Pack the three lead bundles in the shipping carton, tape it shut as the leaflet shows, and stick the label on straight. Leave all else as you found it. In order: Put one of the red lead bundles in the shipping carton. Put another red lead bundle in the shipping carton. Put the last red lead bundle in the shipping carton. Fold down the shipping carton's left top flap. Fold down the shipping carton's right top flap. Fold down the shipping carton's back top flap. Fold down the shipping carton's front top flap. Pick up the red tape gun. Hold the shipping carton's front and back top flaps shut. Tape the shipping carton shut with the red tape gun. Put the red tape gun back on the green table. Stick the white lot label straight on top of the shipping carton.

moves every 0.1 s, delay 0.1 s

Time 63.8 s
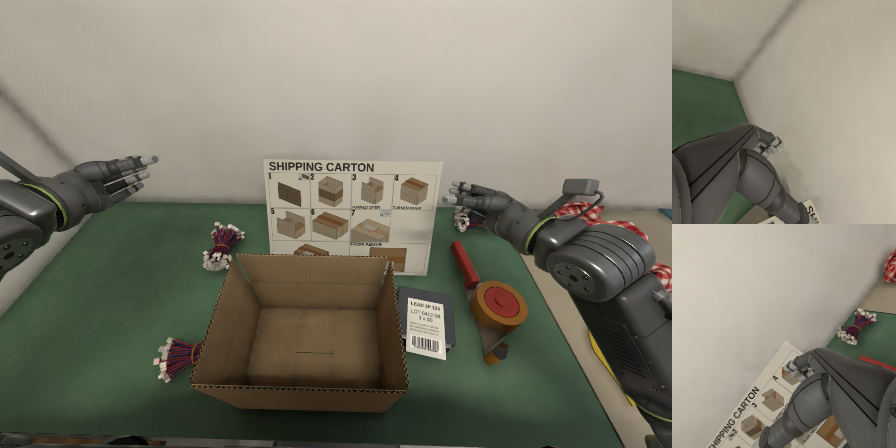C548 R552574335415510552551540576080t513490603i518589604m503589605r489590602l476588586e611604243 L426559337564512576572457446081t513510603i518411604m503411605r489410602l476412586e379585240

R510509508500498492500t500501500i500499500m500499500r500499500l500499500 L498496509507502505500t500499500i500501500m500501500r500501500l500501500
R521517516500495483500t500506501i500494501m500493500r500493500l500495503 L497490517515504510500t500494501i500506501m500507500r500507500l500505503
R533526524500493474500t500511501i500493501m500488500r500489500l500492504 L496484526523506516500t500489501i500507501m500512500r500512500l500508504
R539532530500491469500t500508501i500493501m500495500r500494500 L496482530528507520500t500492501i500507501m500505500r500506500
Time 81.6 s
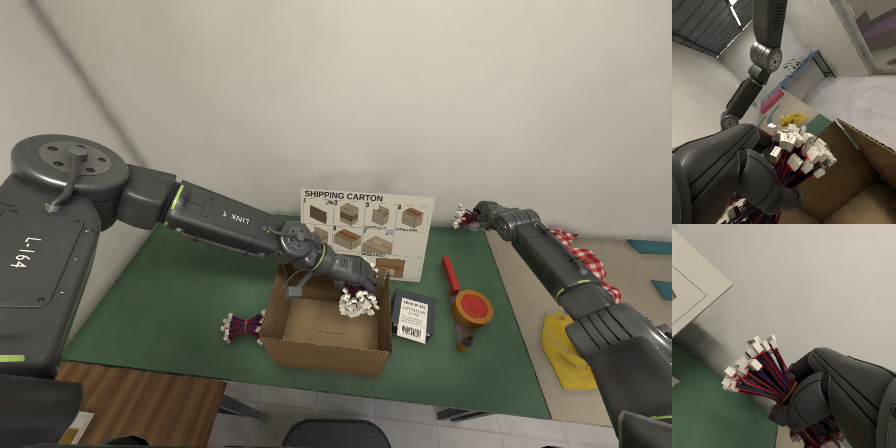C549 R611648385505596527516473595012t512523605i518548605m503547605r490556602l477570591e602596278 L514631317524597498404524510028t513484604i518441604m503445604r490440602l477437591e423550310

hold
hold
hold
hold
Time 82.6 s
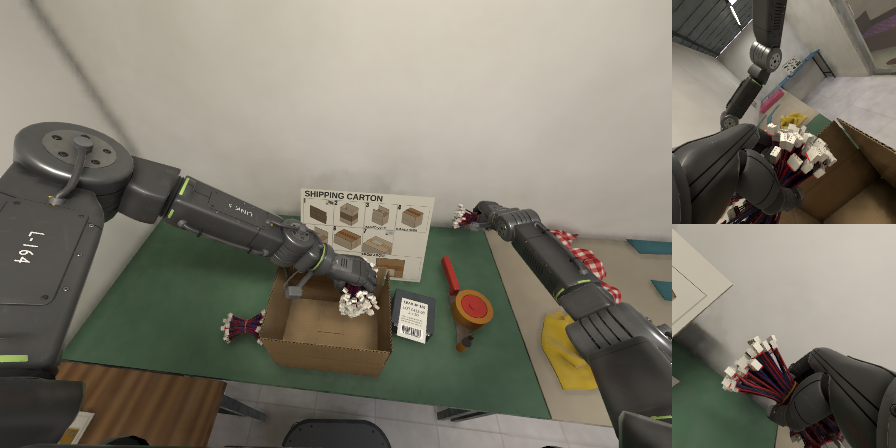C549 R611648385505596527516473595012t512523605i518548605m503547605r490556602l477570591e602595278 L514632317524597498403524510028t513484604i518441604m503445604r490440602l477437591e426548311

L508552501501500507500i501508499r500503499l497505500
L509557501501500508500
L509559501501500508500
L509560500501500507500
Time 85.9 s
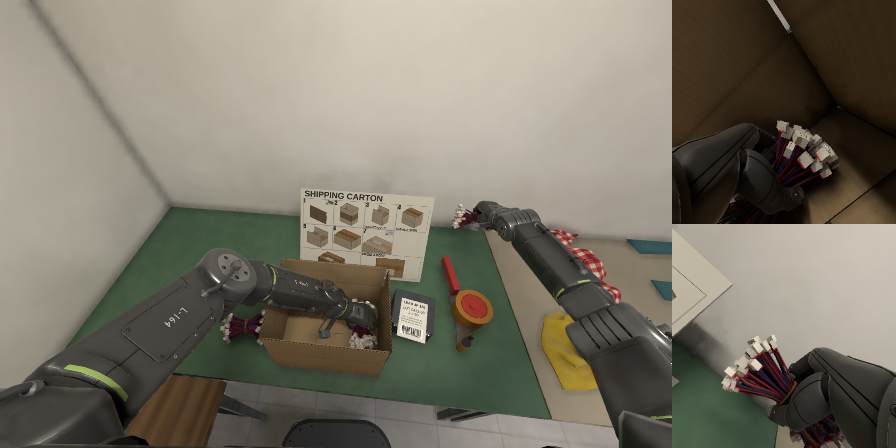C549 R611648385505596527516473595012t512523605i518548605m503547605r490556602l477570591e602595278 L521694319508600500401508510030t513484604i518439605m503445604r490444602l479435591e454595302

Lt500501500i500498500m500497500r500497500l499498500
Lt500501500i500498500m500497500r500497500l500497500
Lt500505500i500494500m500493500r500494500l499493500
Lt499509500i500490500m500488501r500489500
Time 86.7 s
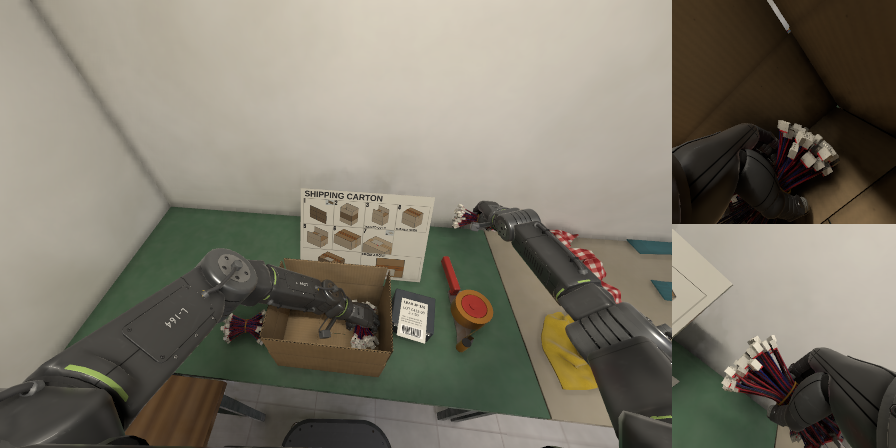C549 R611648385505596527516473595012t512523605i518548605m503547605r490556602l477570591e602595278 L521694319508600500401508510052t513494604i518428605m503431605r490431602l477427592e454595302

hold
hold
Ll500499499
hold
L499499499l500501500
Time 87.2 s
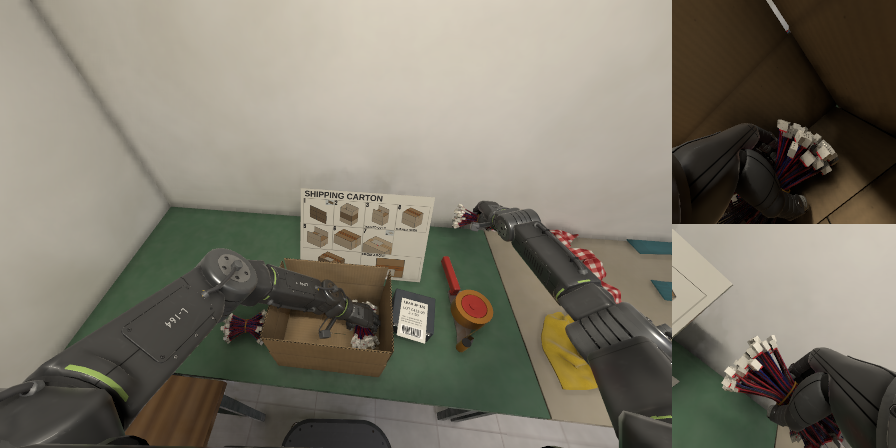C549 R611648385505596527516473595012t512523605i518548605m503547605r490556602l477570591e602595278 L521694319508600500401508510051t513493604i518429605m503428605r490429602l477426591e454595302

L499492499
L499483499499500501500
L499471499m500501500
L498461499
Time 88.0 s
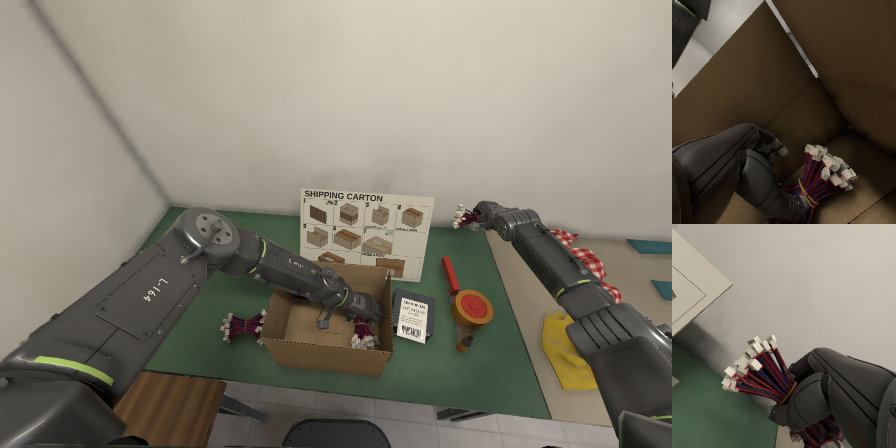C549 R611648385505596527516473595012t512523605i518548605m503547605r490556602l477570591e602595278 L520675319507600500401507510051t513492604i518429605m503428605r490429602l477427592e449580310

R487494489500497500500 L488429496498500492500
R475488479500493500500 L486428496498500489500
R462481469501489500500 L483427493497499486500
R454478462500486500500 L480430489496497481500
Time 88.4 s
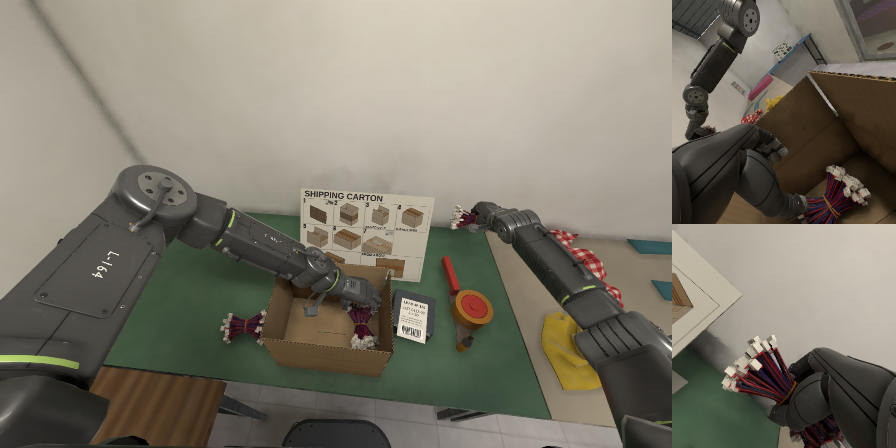C549 R606645380503596527511473596012t512523605i518548605m503547605r490556602l477570591e606596272 L516650317518598498402518509051t513492604i518429605m503428605r490429602l477427592e433560313

R449476458500484500500 L475441484494493474500
R446476457500483501500 L470454480491490468500
R444477457500483501500 L465468479490487465500
R443478458500482501500 L462476480490485464500
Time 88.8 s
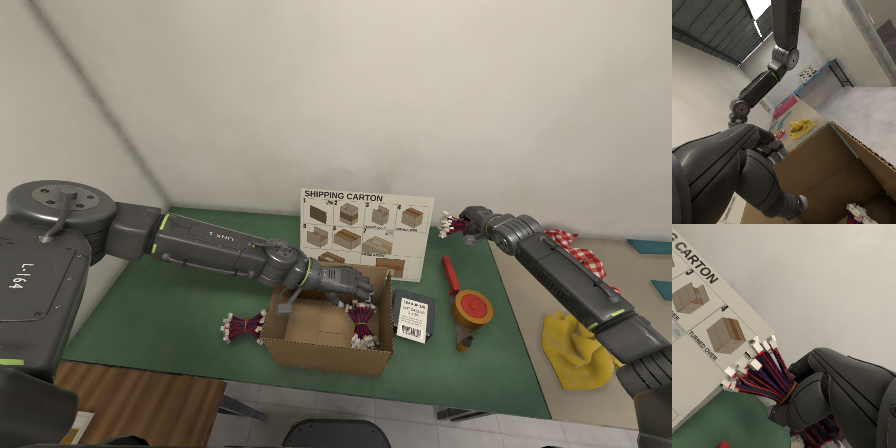C549 R592639369500596528497472596012t512523605i518548605m503547605r490556602l477570591e611595264 L511634312542591494409542500051t513492604i518429605m503429605r490429602l477427592e414563306

R443479458500482501500 L461480483491482464500
R443480459499481501500 L460480487491481464500
R442481459499481501500 L459478493492479464500
R441482461499480500500 L458476500493477465500
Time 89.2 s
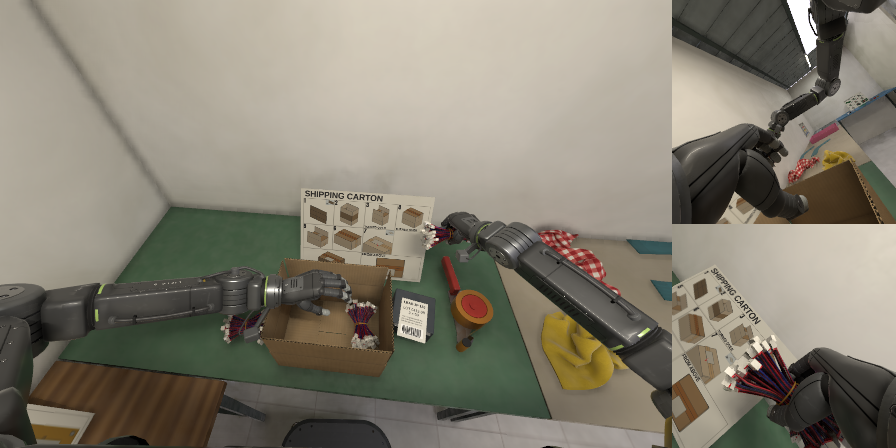C549 R571631355494596527476472593012t512523605i518548605m503547605r490556602l477570591e617592257 L499624307577563497438575477051t513492604i518429605m503429605r490429602l477427592e390586274

R440484462499480500500 L457475508494474467500
R439486462500479500500 L456475515494471469500
R438487463500479501500 L453478524493468473500
R437489464500478500500 L450482531492466477500
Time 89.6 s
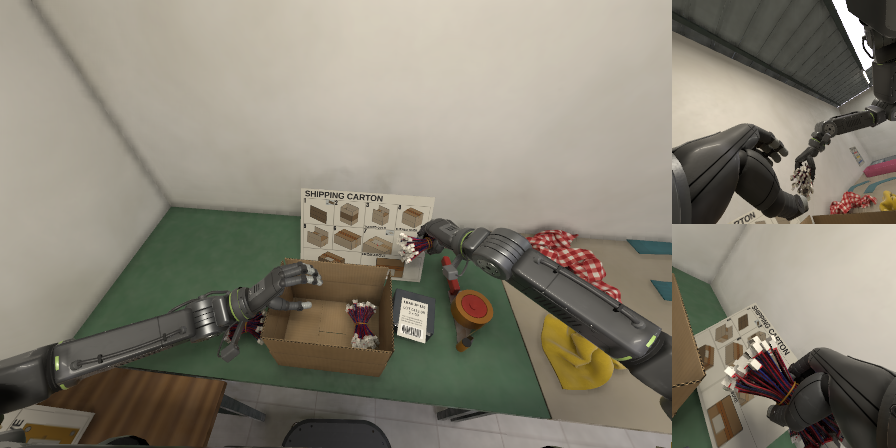C549 R552626344489596525456473586012t512523605i518548605m503547605r490556602l477570591e617592257 L487614312592534518476588458051t513492604i518429605m503429605r490429602l477427592e386592256

R436491466499477500500e490506516 L446492536490464483500
R436493467499476500500 L444502539488464489500
R435495468499475500500 L444517536486465498500
R434497470499475500500 L445530531485468505500
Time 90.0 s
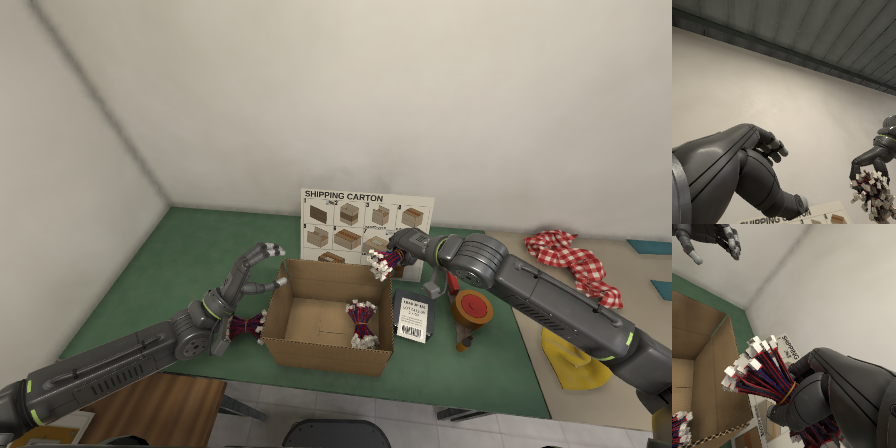C549 R532624334483596521436473572012t512523605i518548605m503547605r490556602l477570591e613595262 L470612325584525548507583445051t513492604i518429605m503429605r490429602l477427592e384593246

R433499472499474500500 L449543521484471512500
R432502474499472500500 L453552511484475517500e500503476
R431506477500470500500 L458558500485479521500e501503477
R432510480500469500500 L463562490486482523500e502503478
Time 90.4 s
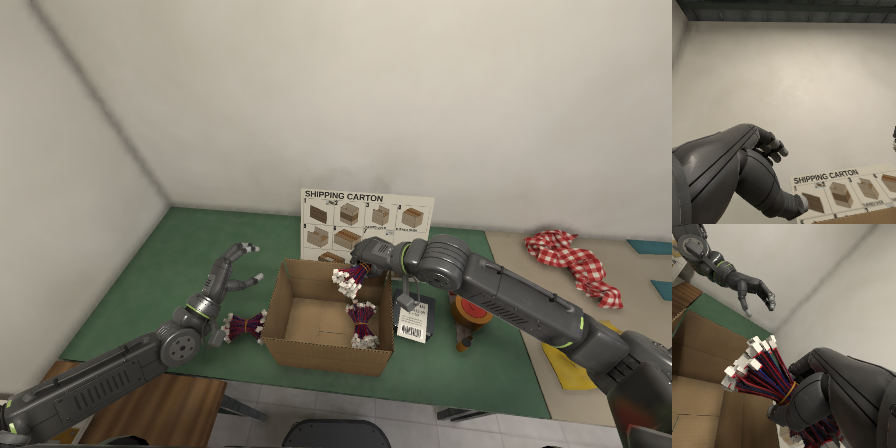C549 R511624325479597514418475551012t512523605i518548605m503547605r490556602l477570591e603600272 L454627331563545563512574434051t513492604i518429605m503429605r490429602l477427592e384594238

R435513485500469500500 L468564482486485524500
R439515489499471499500 L472565475487487525500
R447515492499474499500 L477564470488489525500
R456513495499478500500 L480562466489490525500
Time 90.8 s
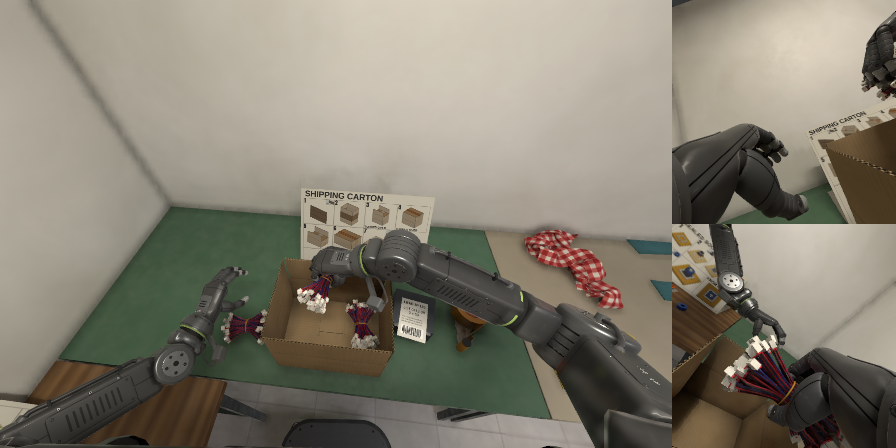C549 R493628322477597507407476526012t512523605i518548605m503547605r490556602l477570591e593602280 L445645326541565563506568427051t513492604i518429605m503429605r490429602l477427592e385595233

R471509497500485500500 L483559465490492524500
L485555466490493523500
R495502498 L488548470491494520500
L490540475493495516500
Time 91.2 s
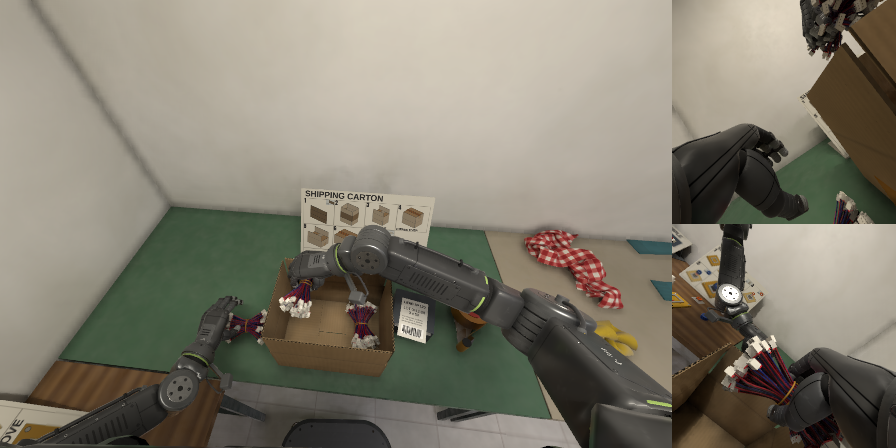C549 R484631321476597503404476511012t512523605i518548605m503547605r490556602l477570591e584602287 L439664315517580558496560420051t513492604i518429605m503429605r490429602l477427592e389599227

L494527483495497511500
hold
L499506496
hold
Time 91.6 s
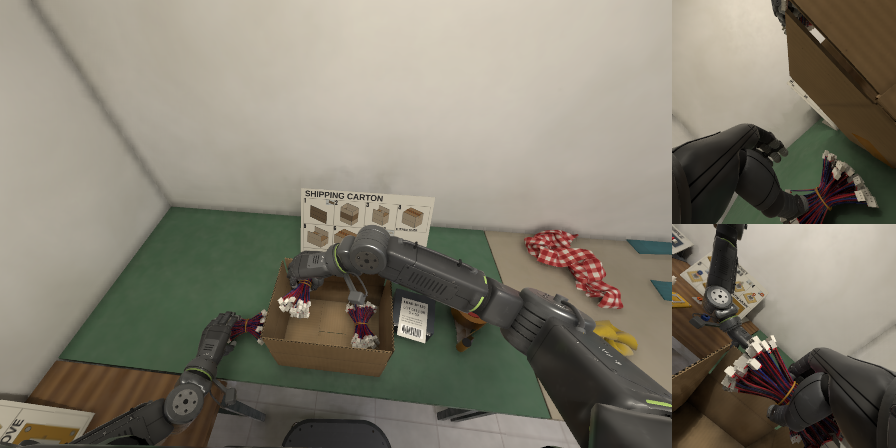C549 R484631321476597503404476510012t512523605i518548605m503547605r490556602l477570591e583602287 L436672310505584554492554416051t513492604i518429605m503429605r490429602l477427592e392601224

hold
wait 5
Re504489508
R500500499500499500500e510470520
Re513449532
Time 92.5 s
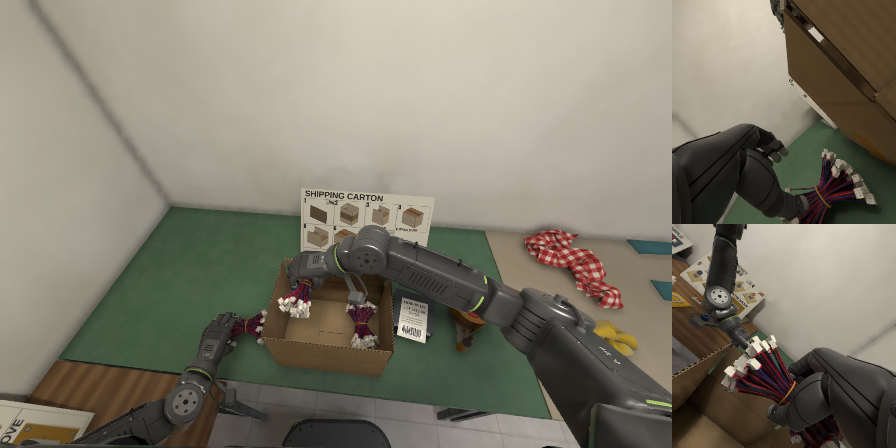C549 R484631321476597503404476511012t512523605i518548605m503547605r490556602l477570591e584601288 L436672310505584554492554416051t513492604i518429605m503429605r490429602l477427592e392601224

R500501499e510436537
Re504430537
R502501498e497427534
R502501498499500500500e488426531
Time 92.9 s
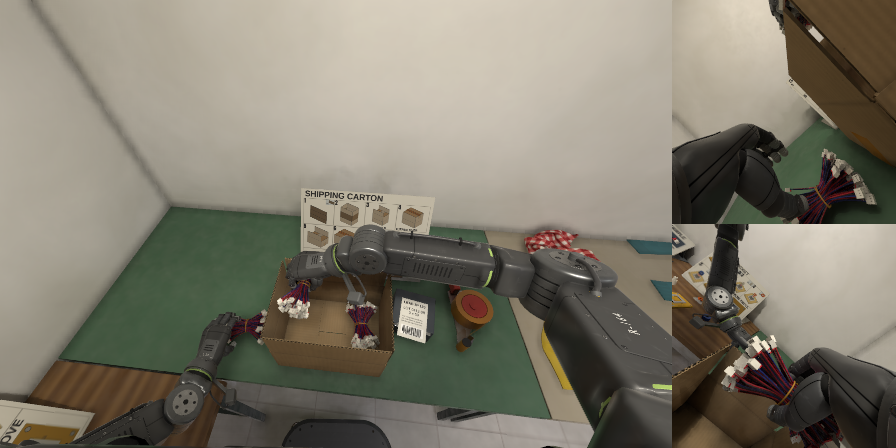C549 R483631321476597503403476510012t512523605i518548605m503547605r490556602l477570591e586579301 L436672310505584554492554416051t513492604i518429605m503429605r490429602l477427592e392601224

Re480427527 L501500499
Re477436521
Re477448515
R503500499e480462510
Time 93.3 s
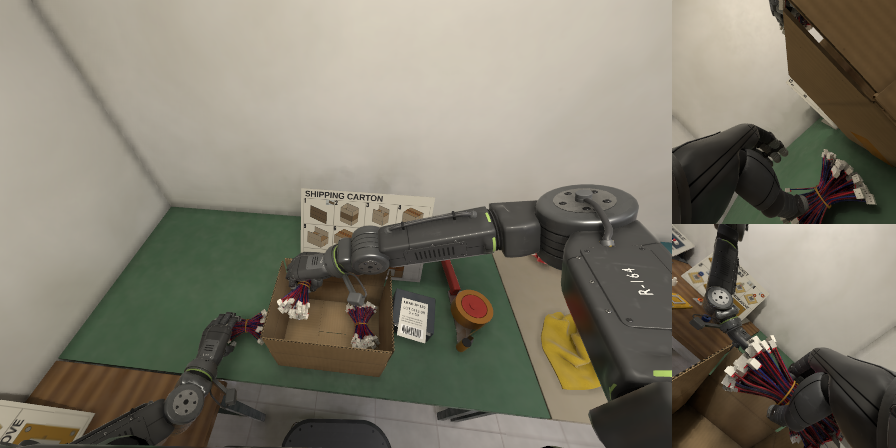C549 R483631321476597503404475510012t512523605i518548605m503547605r490556602l477570591e582563307 L436672310505584554492554416051t513492604i518429605m503429605r490429602l477427592e392601224

R502500498e484473507
Re488481504 Le500499500
R501501498
Re493490502 Le499500500
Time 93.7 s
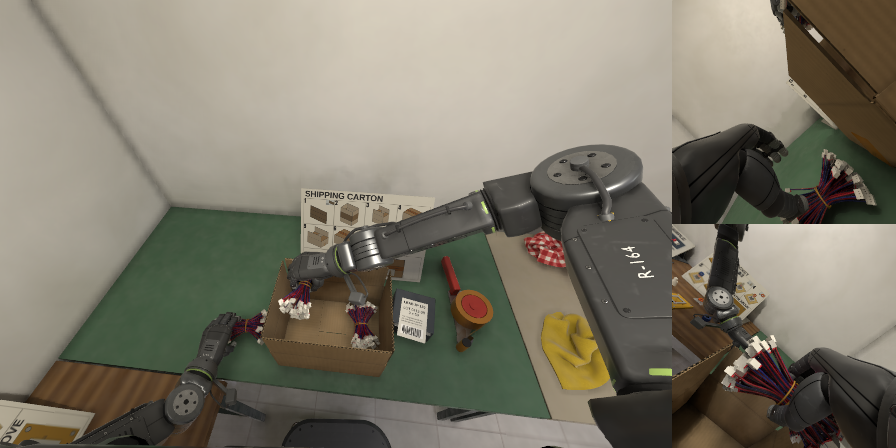C549 R484631321476597503404475510012t512523605i518548605m503547605r490556602l477570591e576552310 L436673310505584554492554416051t513492604i518429605m503429605r490429602l477427592e392602224

hold
hold
hold
hold
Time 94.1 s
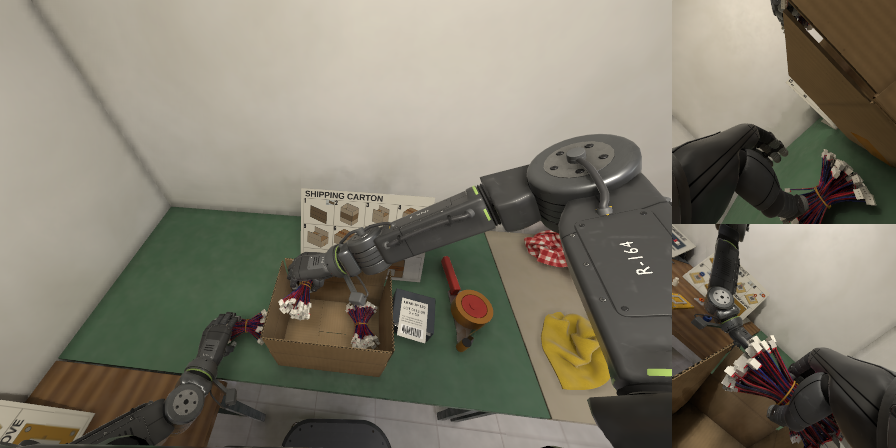C549 R484631321476597503404476510012t512523605i518548605m503547605r490556602l477570591e575550310 L436672310505584554492554416051t513492604i518429605m503429605r490429602l477427592e392601224

hold
hold
R498514500500500498500
R496529501499500496500
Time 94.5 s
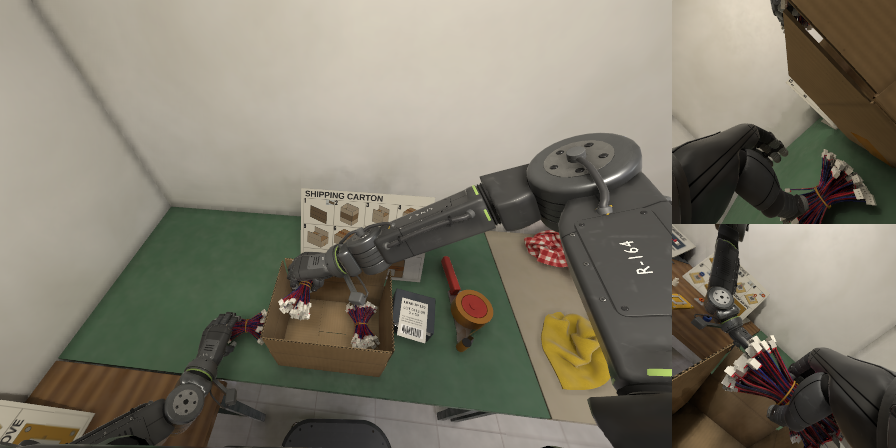C549 R484631321476597503404476511012t512523605i518548605m503547605r490556602l477570591e575550310 L436672310505584554492554416051t513492604i518429605m503429605r490429602l477427592e392601224

R494544502499500494500
R493553503499500493500
R492558503500500493500
R491560502500500492500
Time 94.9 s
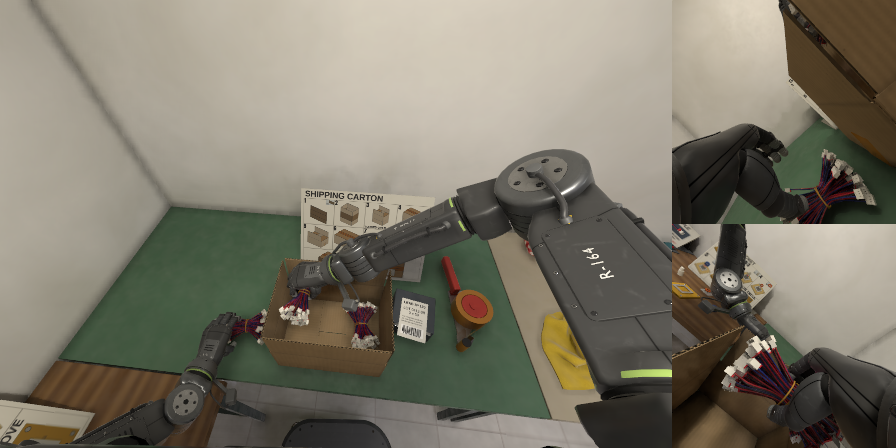C549 R482645322482598501402482511012t512523605i518548605m503547605r490556602l477570591e569556311 L436672310505584554492554416051t513492604i518429605m503429605r490429602l477427592e392601224

R491559502500500493500
R492558502500500493500
R493556502500500494500
R494554501
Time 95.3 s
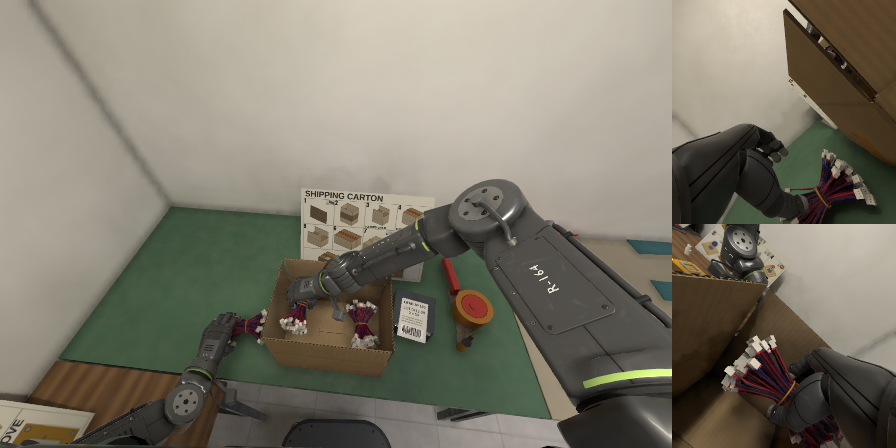C549 R480663323490599501401490511012t512523605i518548605m503547605r490556602l477570591e558568311 L436672310505584554492554416051t513492604i518429605m503429605r490429602l477427592e392601224

R495551501
R496549501501500499500
R497545500
R498541500e486538481
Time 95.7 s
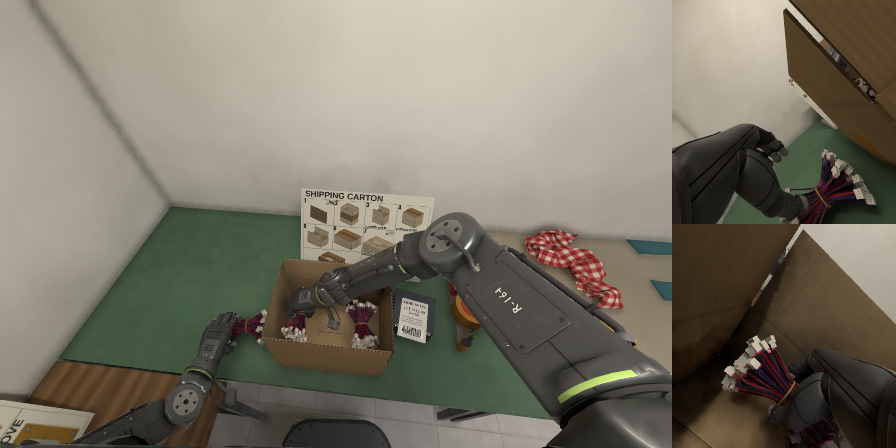C549 R478682324493600500401493510012t512523605i518548605m503547605r490556602l477570591e548583306 L436672310505584554492554416051t513492604i518429605m503429605r490429602l477427592e392601224

R499534499e490534482
R500529499e492530482
R501523499e494524485
R501518499e495519487
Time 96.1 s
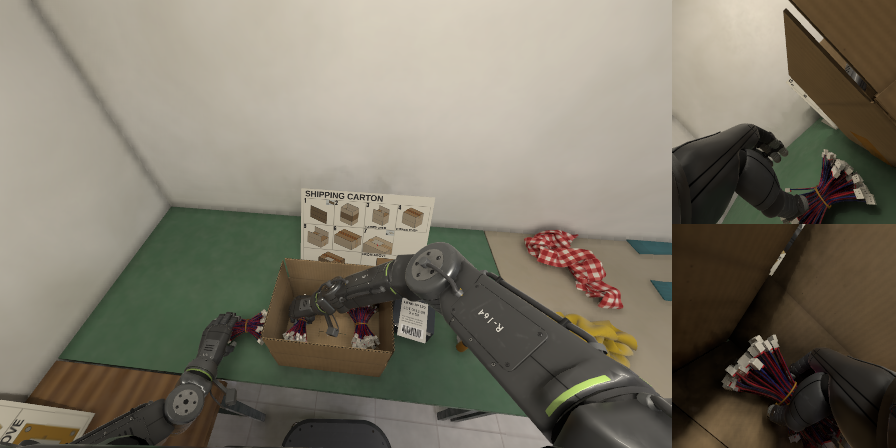C549 R478691324493600501401493510012t512523605i518548605m503547605r490556602l477570591e545591302 L436672310505584554492554416051t513492604i518429605m503429605r490429602l477427592e392601224

R501512499e497512492
Rt500503500i500504500m500504501r500496500l499487501e498506496
hold
R500500499l500489500
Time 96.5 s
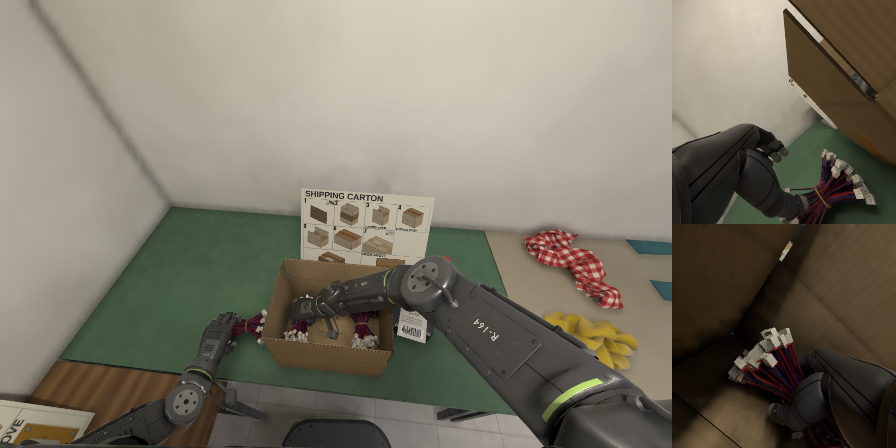C549 R478694324493600501401493510012t513526605i518551605m503550605r490553602l476560593e544596298 L436672310505584554492554416051t513492604i518429605m503429605r490429602l477427592e392601224

Rl501493499
hold
R501500500i499500500l500496499
R501500500
